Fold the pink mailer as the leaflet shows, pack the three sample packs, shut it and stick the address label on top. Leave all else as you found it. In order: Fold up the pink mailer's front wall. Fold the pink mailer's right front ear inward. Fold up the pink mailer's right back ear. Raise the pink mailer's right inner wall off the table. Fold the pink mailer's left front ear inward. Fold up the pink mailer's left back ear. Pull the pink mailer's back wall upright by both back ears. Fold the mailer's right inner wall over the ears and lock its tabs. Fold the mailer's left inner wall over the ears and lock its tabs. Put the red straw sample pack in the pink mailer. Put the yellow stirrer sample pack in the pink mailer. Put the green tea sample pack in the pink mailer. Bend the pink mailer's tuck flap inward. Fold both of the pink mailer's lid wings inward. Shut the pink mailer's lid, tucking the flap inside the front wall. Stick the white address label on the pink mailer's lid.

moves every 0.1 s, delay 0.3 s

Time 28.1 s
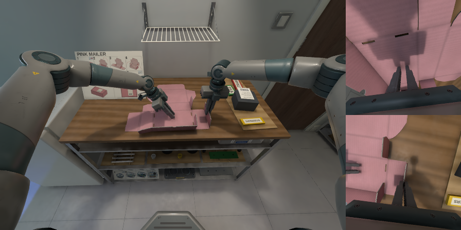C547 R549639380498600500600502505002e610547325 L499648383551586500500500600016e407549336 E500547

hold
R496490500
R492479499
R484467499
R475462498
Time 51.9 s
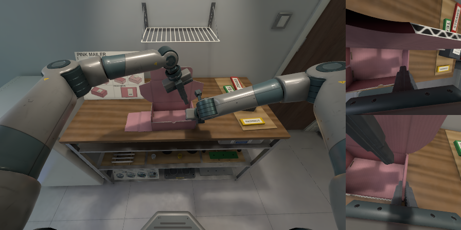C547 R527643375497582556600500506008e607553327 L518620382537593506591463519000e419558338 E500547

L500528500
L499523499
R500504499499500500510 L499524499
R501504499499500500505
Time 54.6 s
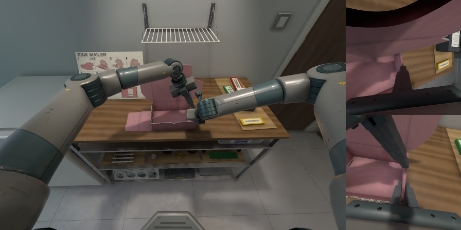C547 R528644375496583556600500506013e608554328 L527631388544590504590456505000e426568339 E500547

hold
L498525499
hold
hold
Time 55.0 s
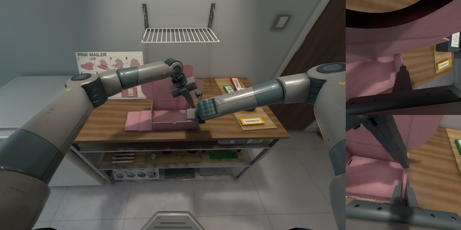C547 R528644375496583556600500506013e608554328 L527632388544590504590456506000e427568339 E500547

hold
R499501501500500500517 L496504499
L496487499
R498500501 L497483499
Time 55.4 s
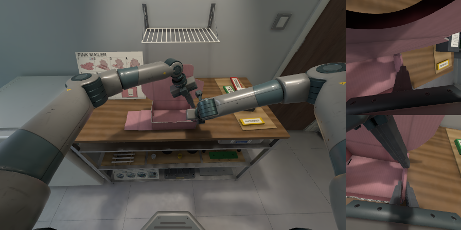C547 R528644375496583556600500506013e608554328 L528632388544590504590456506000e427568339 E500547

R498499499
hold
hold
R499499498500500500497
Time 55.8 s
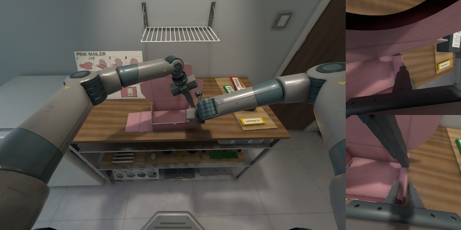C548 R528644374496583555600500506030e607554326 L526629386541591504591459506000e427565338 E500547

R499500499500500500496 L499499499
hold
R500500499500500499503
hold
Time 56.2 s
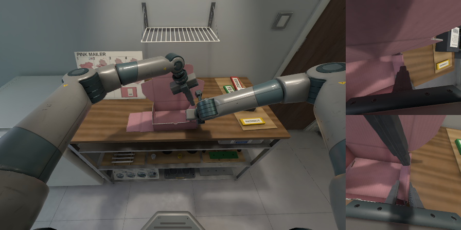C547 R527644374496583556600500506027e607554327 L526627386541591504591459506000e426563338 E500547

hold
hold
hold
hold
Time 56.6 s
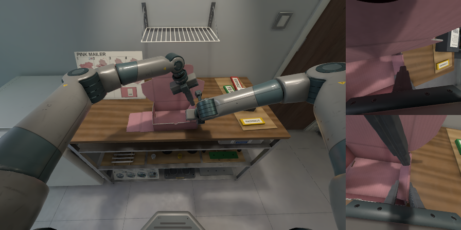C547 R527644374496583556600500506030e607554327 L526627386540591504591459506000e426563338 E500547

R499500498
L499499498
hold
R499499499500500500497
R499499499500500500496
hold
R500499499501500500503
hold
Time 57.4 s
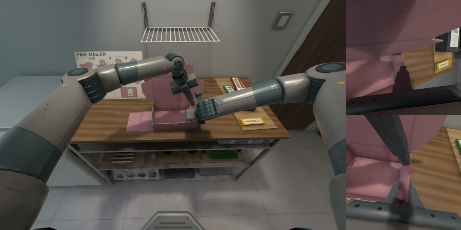C547 R527644374497583555600500506027e607554327 L526627386540591504591459506000e426563338 E500547

hold
hold
hold
R503500500
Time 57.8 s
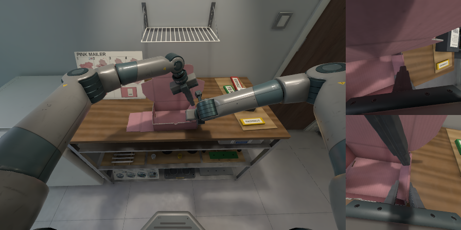C547 R527644374496583556600500506030e607554326 L526627386540591504591459506000e426563338 E500547

R507500501500500500490
R507500501500500500470
hold
hold
L500501499
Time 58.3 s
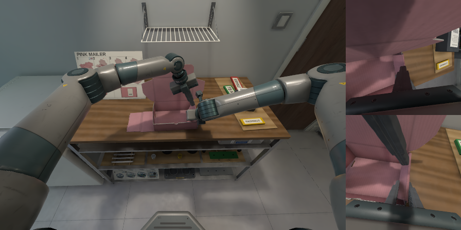C547 R529644374496583556600500506016e608554326 L526627386540591504591459506000e426563338 E500547

L503508499
L506517499
L506525499
L504529499
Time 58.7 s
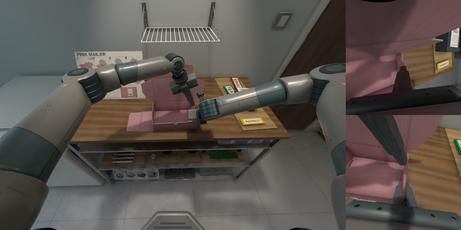C547 R529644374496583556600500506008e609554325 L526627386540591504591459506000e426563338 E500547

L501524499
R499498499500500499510 L500524499
R500498499500500499504 L500525499
R501498499
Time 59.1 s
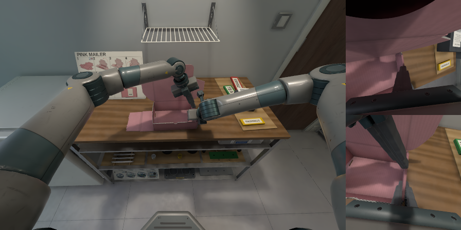C547 R530644375496583556600500506008e609554326 L528632387541591504591458506000e428566339 E500547

R503500501500500500500
hold
hold
L498524499
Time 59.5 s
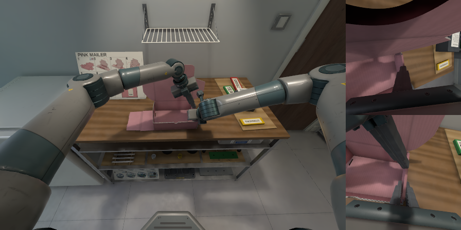C547 R530644376497583556600500506013e609554327 L529632388543590504590457506000e428568339 E500547

hold
hold
hold
hold
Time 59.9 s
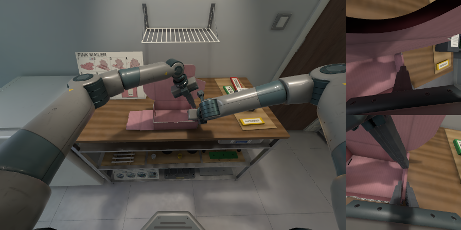C547 R530644376496583556600500507012e609554327 L529632388544590504590456506000e428568339 E500547

hold
hold
hold
R501500503
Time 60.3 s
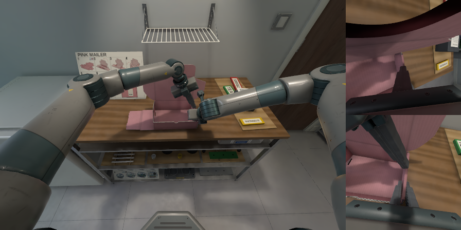C547 R530644376496583556600500507012e609554327 L529632388544590504590456506000e428568339 E500547

hold
hold
hold
hold
hold
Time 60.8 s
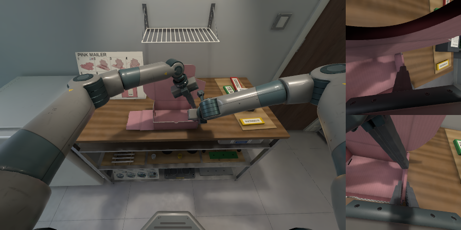C547 R530644376496583556600500507012e610554327 L529632388544590504590456506000e428568339 E500547

L496523499
L495524499
L496524499
L499525499
hold
L500525499
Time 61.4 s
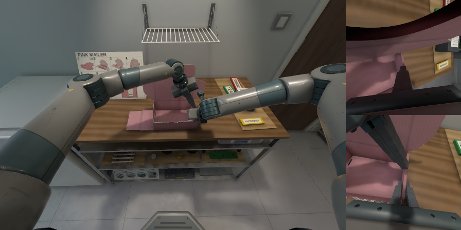C547 R530644376496583556600500507013e610554327 L529632388544590504590456506000e428568339 E500547

hold
hold
hold
R499501501500500500517 L498504499
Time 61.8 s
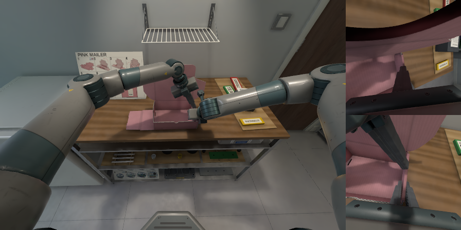C547 R530644376496583556600500507012e610554327 L529632388544590504589456506000e428568339 E500547

R498501501 L497485499
L498481499
hold
L500486497
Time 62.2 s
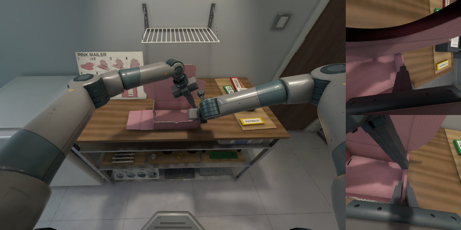C547 R530644376496583556600500507023e610554327 L529632388544590504590456506000e428568339 E500547

hold
hold
hold
hold
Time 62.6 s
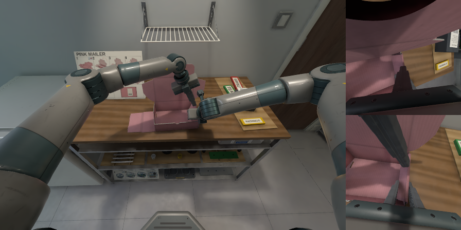C547 R530644375496583556600500507030e609553325 L528627386541591504591459506000e428564338 E500547

hold
hold
hold
R499499498
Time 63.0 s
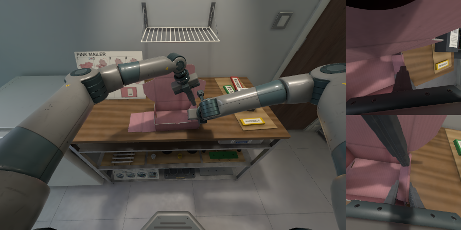C547 R530644375496583556600500507030e609554325 L528627386540591504591459506000e428563338 E500547

R498499497
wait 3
R502503505
R504505511500499500490
R505506511500500500490
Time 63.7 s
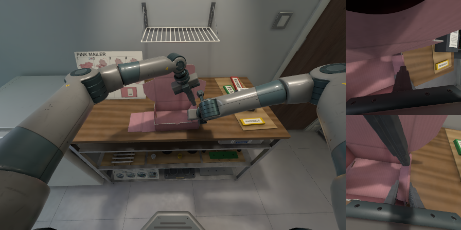C547 R529644375496583556600500507030e609554325 L528627386540591504591459506000e428563338 E500547

R504504508500500500490
R502503503500500499490
R501502501500500499491
R500501500500500499493 L499499499
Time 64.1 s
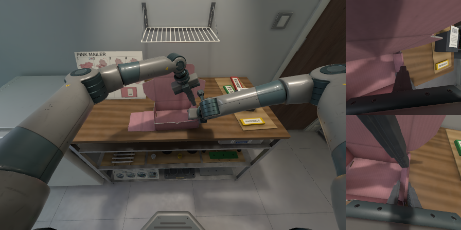C547 R530645377495583556600501507021e609554325 L528627386540591504591459506000e428564339 E500547

R499501499500500500494
R499501499500500500495
hold
hold
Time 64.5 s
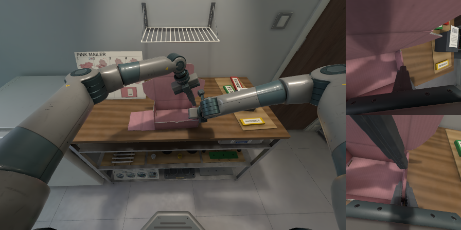C547 R531645378496583556600500507010e609554325 L528627386540591504591459506000e428564339 E500547

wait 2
L501500504
L503502509500499500500
L504509509
L503516505
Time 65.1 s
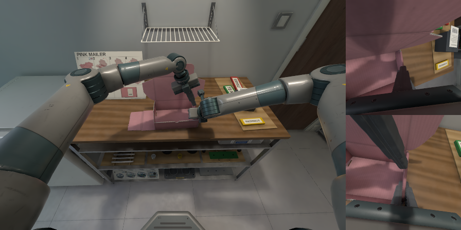C547 R531645378496583556600500507008e609554325 L528627386540591504591459506000e428564339 E500547

L501523502
L499525500
L499521499
L498523500
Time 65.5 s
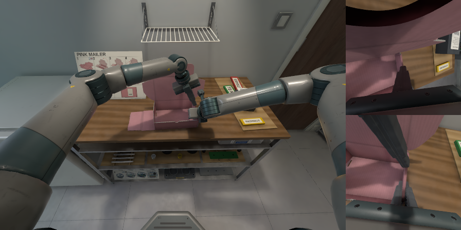C547 R531645378496583556600500507008e609554325 L529630389540591504591459507000e431565339 E500547

hold
hold
hold
L498514499
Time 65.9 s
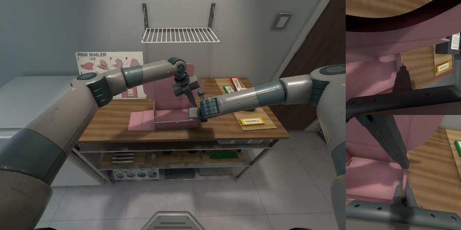C547 R531646379496583556600500507008e610555326 L530632390542590505590457506000e431567339 E500547

L498506499
R500501499 L498505499
R502501499500500500510 L499504499
R502501499500500500504
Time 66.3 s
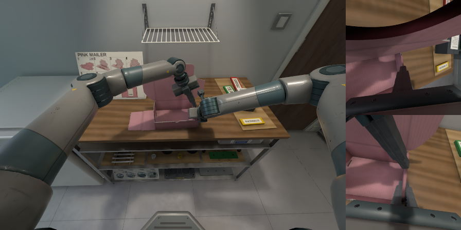C547 R531645379496583556600500507008e610555327 L530631390543590504590457507000e431568339 E500547

hold
hold
hold
hold
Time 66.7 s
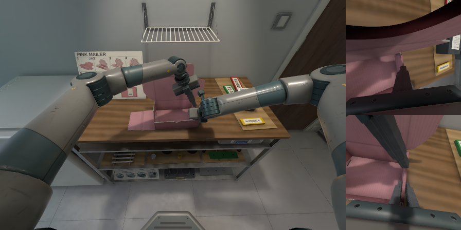C547 R531646378496583556600500507015e610554325 L530631389542591504591458507000e431567339 E500547

hold
hold
L499505499
L499509499
L499513499
R500499500 L499514499
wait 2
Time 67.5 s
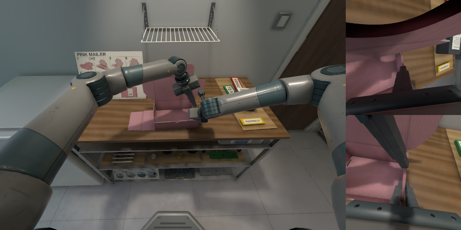C547 R531646378496583556600500507012e610555325 L530631389541591505591459507000e431566339 E500547

hold
hold
R501500501
hold
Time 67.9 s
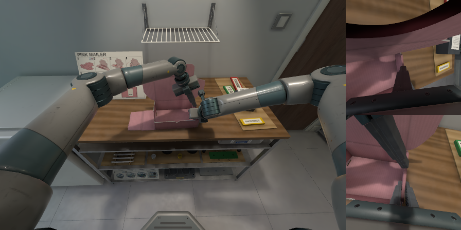C547 R532646379496583556600500507012e610555326 L530632390542591505590458507000e431567339 E500547

hold
R501500501
hold
hold
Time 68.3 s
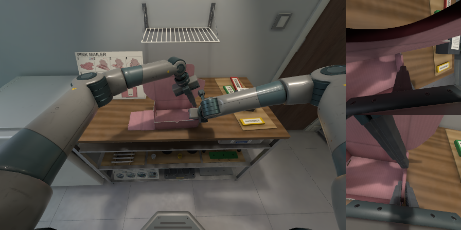C547 R532646379496583556600500507012e610555326 L530632390542591504590458507000e431567339 E500547

hold
hold
hold
hold
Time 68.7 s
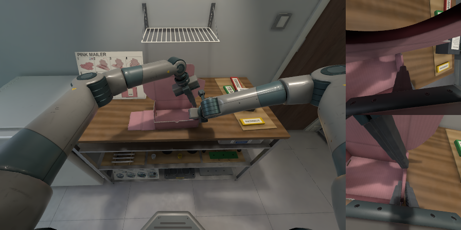C547 R532646379496583556600500508013e610555326 L530632390542591504590458507000e431567339 E500547

hold
hold
hold
hold
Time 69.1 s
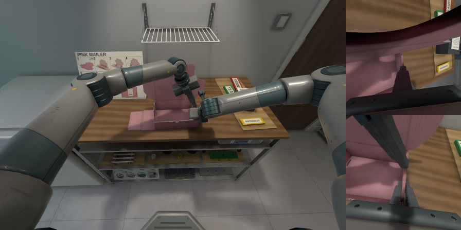C547 R532646379496583556600500508013e610555326 L530632390542591504590458507000e431567339 E500547

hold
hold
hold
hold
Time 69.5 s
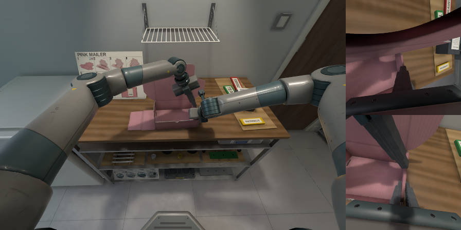C547 R532646379496583556600500508013e610555326 L530632390542591504590458507000e431567339 E500547

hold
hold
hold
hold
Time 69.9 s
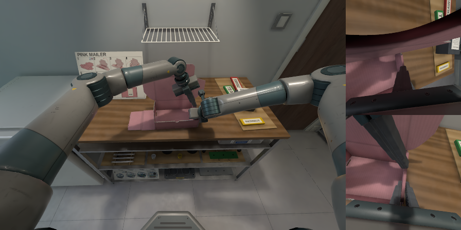C547 R532646379496583556600500508013e610555326 L530632390542591504590458507000e431567339 E500547

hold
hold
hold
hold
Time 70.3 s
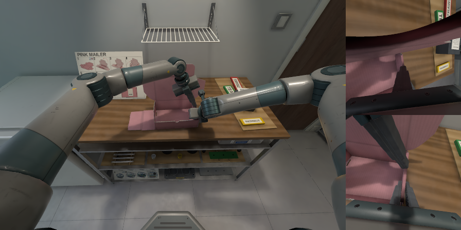C547 R532646379496583556600500508013e610555326 L530632390542591504590458507000e431567339 E500547

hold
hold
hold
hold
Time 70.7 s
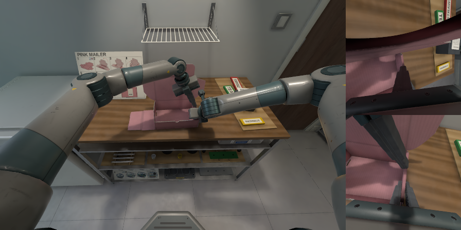C547 R532646379496583556600500508013e610555326 L530632390542591504590458507000e431567339 E500547

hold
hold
R501501500 L499516499
R501503500 L499520499
